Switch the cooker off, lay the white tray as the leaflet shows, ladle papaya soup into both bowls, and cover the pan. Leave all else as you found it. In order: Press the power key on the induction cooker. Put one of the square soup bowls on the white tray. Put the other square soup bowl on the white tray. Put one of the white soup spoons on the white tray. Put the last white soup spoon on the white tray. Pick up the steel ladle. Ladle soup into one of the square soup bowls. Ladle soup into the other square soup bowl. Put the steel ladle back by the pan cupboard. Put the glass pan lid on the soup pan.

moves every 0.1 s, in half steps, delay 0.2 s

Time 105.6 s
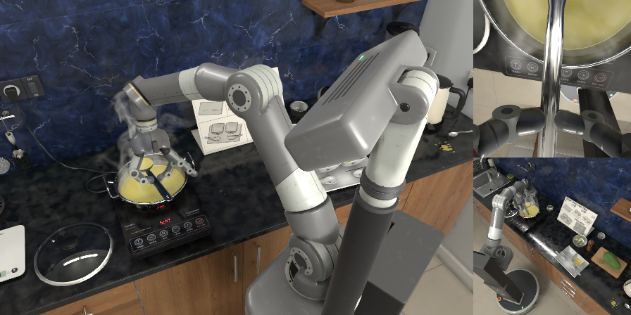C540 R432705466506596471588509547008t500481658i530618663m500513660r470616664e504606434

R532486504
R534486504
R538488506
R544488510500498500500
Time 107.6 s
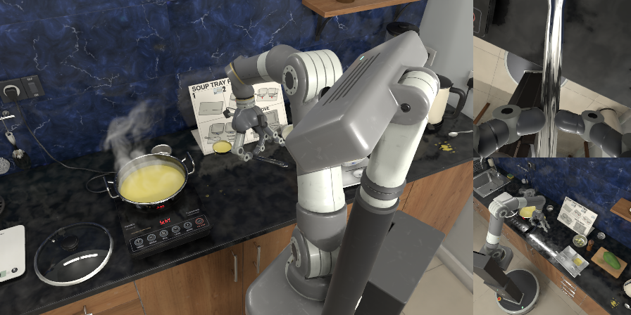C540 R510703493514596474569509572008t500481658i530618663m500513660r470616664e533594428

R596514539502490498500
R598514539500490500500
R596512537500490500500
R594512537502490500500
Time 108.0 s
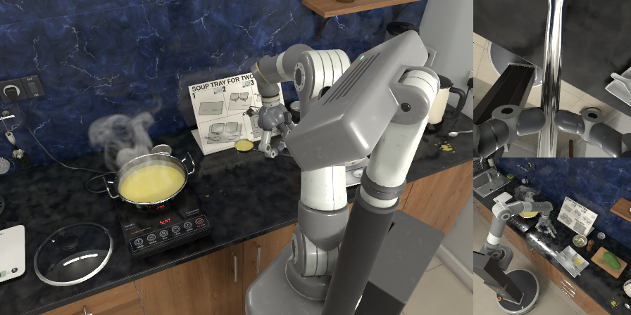C540 R531706501516596476563509577008t500481658i530618663m500513660r470616664e539595431

R596514537502490500500
R596514539502490500500
R596514539502490500500
R594514537502488500500
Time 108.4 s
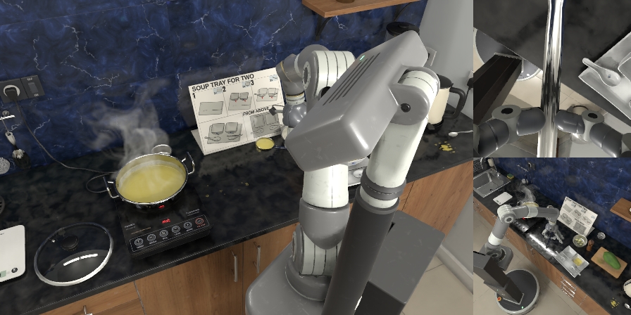C540 R553709510518596477557509582008t500481658i530618663m500513660r470616664e545598437

R594514537502488500500
R594512539502490500500e540526530
R594512539502490500500e542530530
R594514539502490500500e538532530
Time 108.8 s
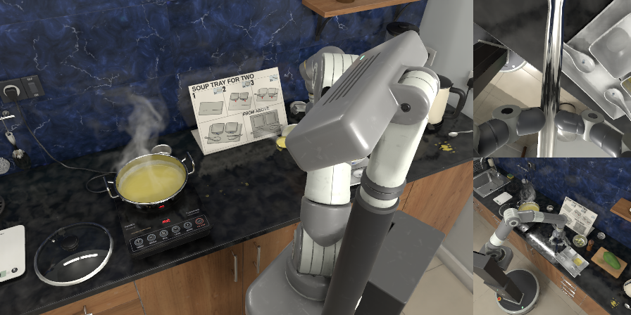C540 R571712517519596478551509586008t500481658i530618663m500513660r470616664e551603444

R594514537502490500500e538534530
R592514539502490500500e538538530
R592514539502490500500e540542530
R592514537502490498500e540542528
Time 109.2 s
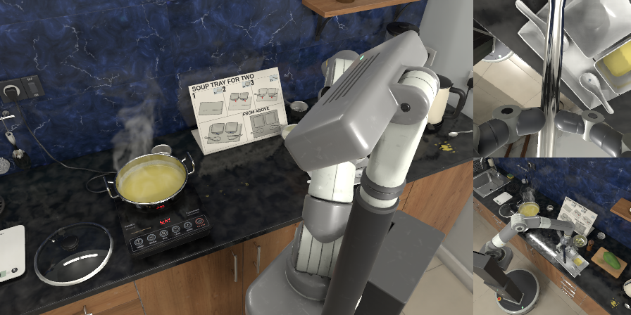C540 R594716527521596480543510590008t500481658i530618663m500513660r470616664e560611451

R588516535502490500500
R582520533502490500500
R578522531502492500500
R572524529502492500500
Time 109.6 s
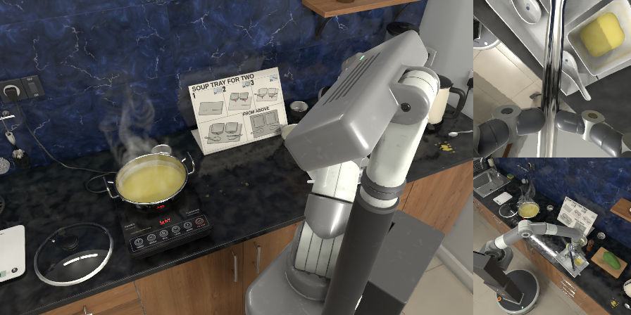C540 R614720535522596481536510593009t500481658i530618663m500513660r470616664e569621458

R568528527502492500500
R564530525502492498500
R562530522502494498500
R560530520502494500500
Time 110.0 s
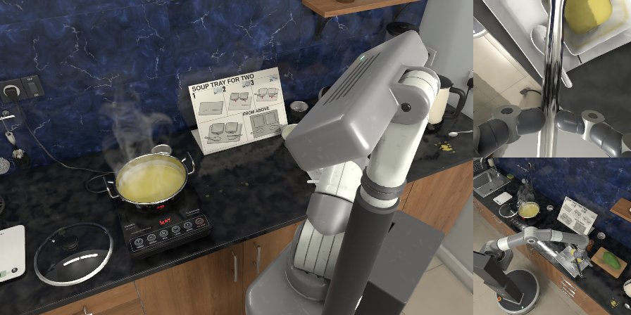C540 R630726542523596483531510595009t500481658i530618663m500513660r470616664e576634464

R556526520502494498500
R550520518502494494500
R530502516500494488500
R512486512498496480500
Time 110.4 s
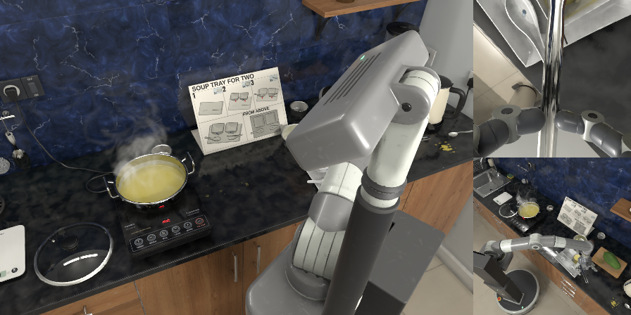C540 R643732546526595484526509596008t500481658i530618663m500513660r470616664e583649469

R492470510498498470500
R478460506496498466500
R470456506496498464500
R468458504496498464500
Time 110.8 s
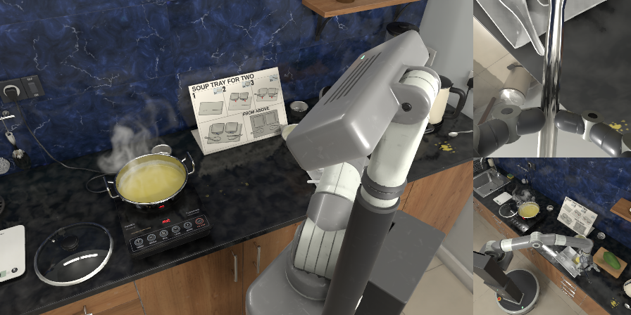C540 R645729549542589483525506597009t500481658i530618663m500513660r470616664e579651471

R466462504496498464500
R464464506494498464500e438488510
R462466506494500464500
R460470506494500464500
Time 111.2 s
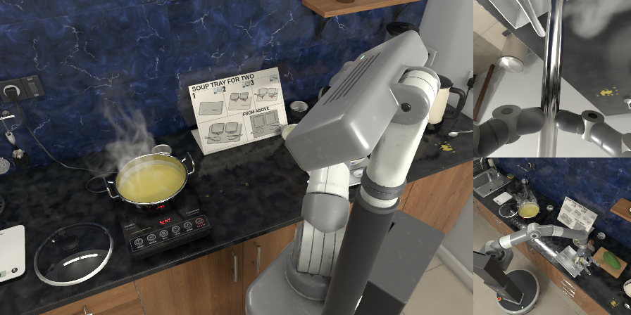C540 R640721550562576482525502597009t500481658i530618663m500513660r470616664e564642472

R456472510492500464500
R454476510490500464500
R454478512490500464500
R454482510490500464500
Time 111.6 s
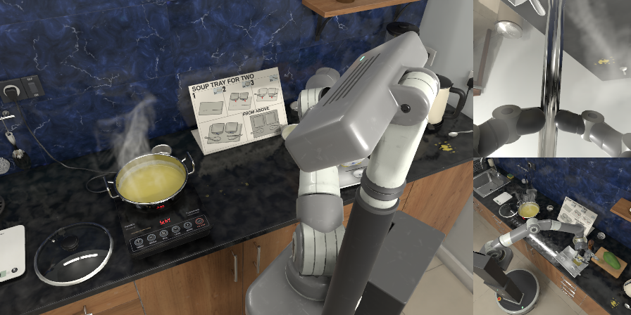C540 R631713552582553479525499597008t500481658i530618663m500513660r470616664e550643475

R454484510490500466500
R456488512490500466500
R462492510492500472500
R468496508494502478500
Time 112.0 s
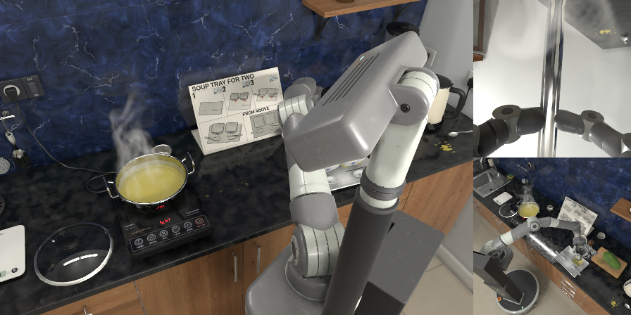C540 R621708554593529477524499597008t500481658i530618663m500512660r470616664e538653479

R480496504496502484500
R490500502496500490500
R496498500
hold
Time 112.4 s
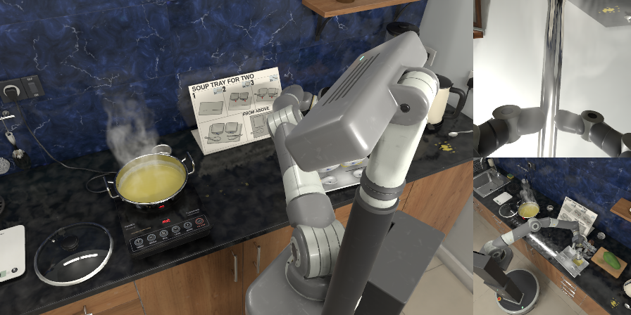C540 R615707555596514476525499597008t500481658i530618663m500512660r470616664e531664481

hold
R500500500
hold
hold
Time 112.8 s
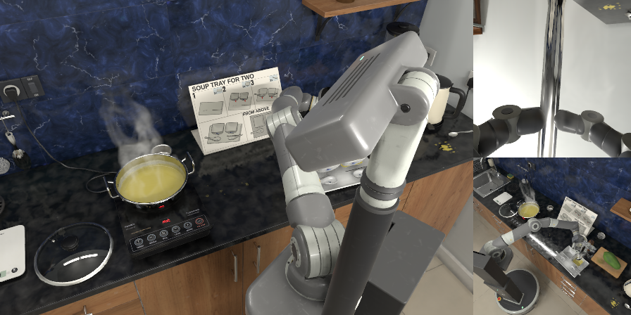C540 R615707555596512476524500597008t500481658i530618663m500512660r470616664e531665481

R510498496502500506500
R520498494504500514500
R540500488508500530500
R558506484512500544500
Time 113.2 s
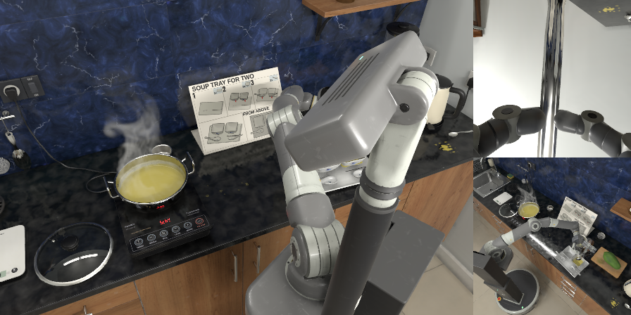C540 R616707555596514476524500597008t500481658i530618663m500512659r470616664e531664481

R570512481514500554500
R574522479516500560500
R570530481518500562500
R562534482517500564500e616450461
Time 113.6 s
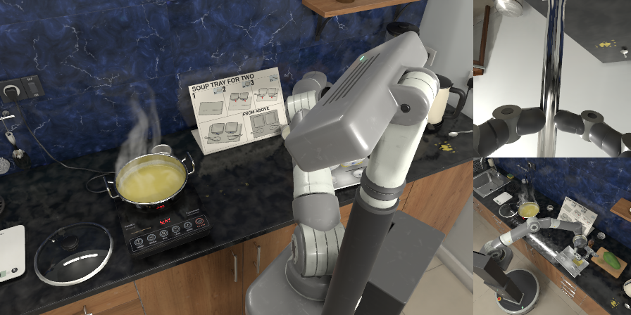C540 R629710552585548478525500597008t500481658i530618663m500512659r470616664e543648477

R538534480516502560500e606464461
R510528476514504556500
R464518470510508548500
R426502461506512542500
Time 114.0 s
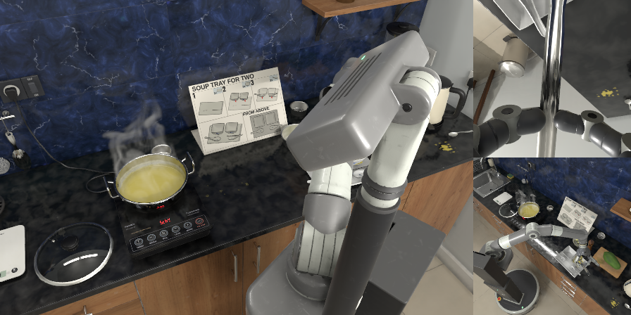C540 R639719548555582484526501597008t500481658i530618663m500512659r470616664e565638470

R396492453502514534500
R384486449500514526500
R376484449500514516500
R374482447498516508500
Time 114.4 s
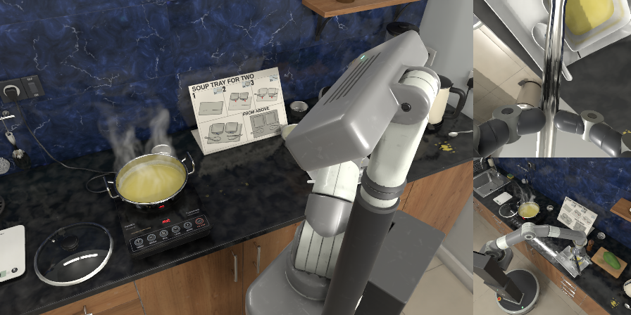C540 R622720539529594484533506594008t500481658i530618663m500512659r470616664e571627462

R372480445498516504500e454440458
R372480445498514504500
R372480445498514502500
R370480447498516502500
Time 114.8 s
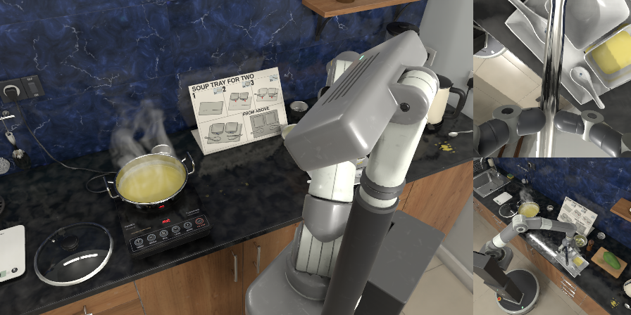C540 R594716527522596482543507590008t500481658i530618663m500512659r470616664e561612452

R370480447498516502500
R372478447498514502500
R372478447498514502500
R370480447498514500500e466478466
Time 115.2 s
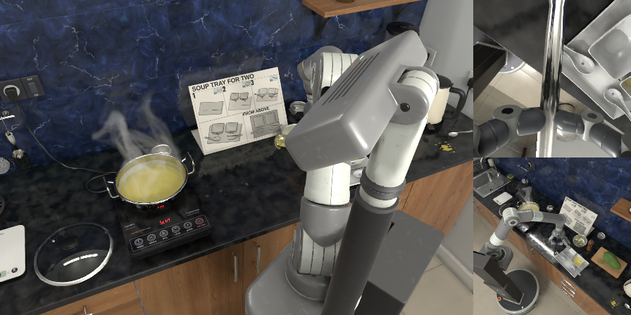C540 R566711516520596479552507585008t500481658i530618663m500512659r470616664e550602442

R370480449498514500500
R370480449498516502500
R368480449498516502500
R368480449498514502500
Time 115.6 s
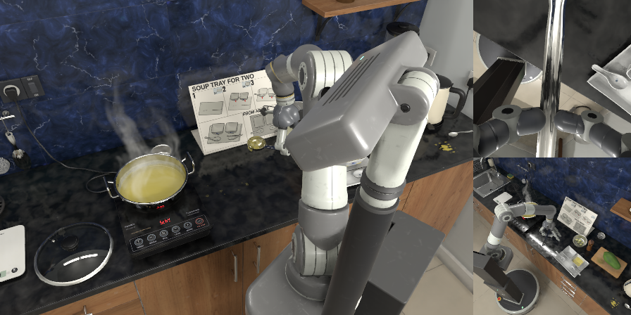C540 R538707504518596478561507579007t500481658i530618663m500512659r470616664e542596434

R370480449498514502500
R370480449498514500500
R370482449498514498500
R370484451498514498500
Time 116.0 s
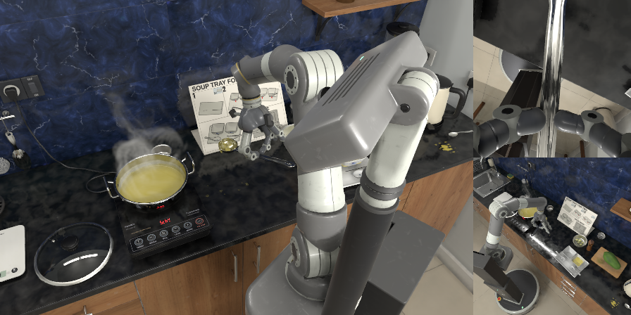C540 R509703493515596475570508571007t500481658i530618663m500512659r470616664e534594428

R370486449498514498500e466508506
R372486449498514496500
R372488449498514496500
R370490449496516494500
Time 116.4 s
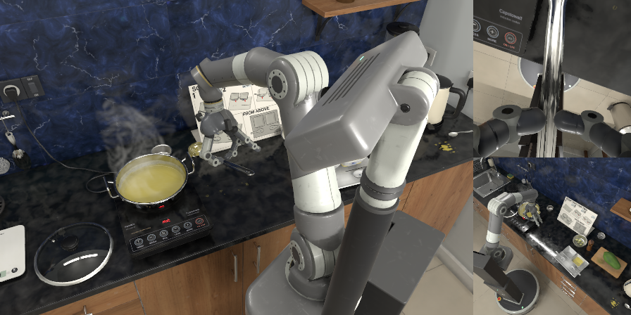C540 R481699481515595472577506563007t500481658i530618663m500512659r470616664e526595427

R372490451496516494500
R374492453496514494500
R386498459496512492500
R398506467494510490500
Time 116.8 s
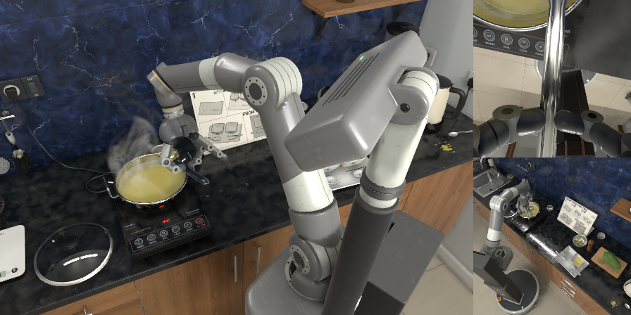C540 R452697470517593468584503554007t500481658i530618663m500512659r470616664e513600430

R418518481490508490500e436562537
R438528496486506488500
R458538508484504486500
R470546516482502486500
